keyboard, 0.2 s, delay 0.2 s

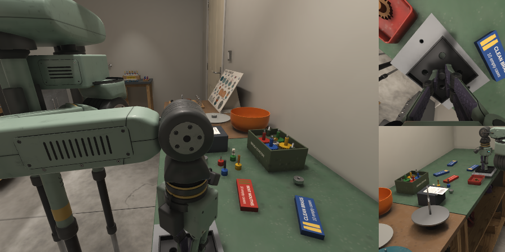R -7 337 243, 0 100 0, 78 0 -62, 14. Base. Camera 382, -1 35 94, 100 2 0

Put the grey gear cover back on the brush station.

> d28 r15 w36 x14
